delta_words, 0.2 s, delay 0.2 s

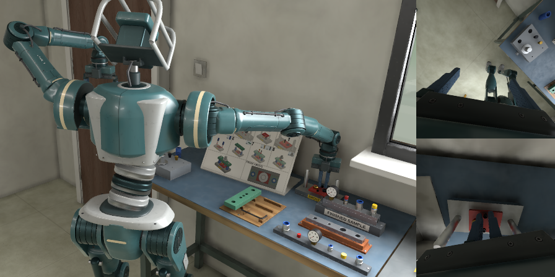R 511 746 1484, 0 100 -1, 93 0 -38, 13. L -420 437 1606, 0 100 0, 98 0 -18, 110. Base. Camera 1597, 2 36 93, 100 -5 0

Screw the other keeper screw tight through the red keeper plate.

R up 4 ccw 49 tipleft 1 open 1 L right 0 B500500500
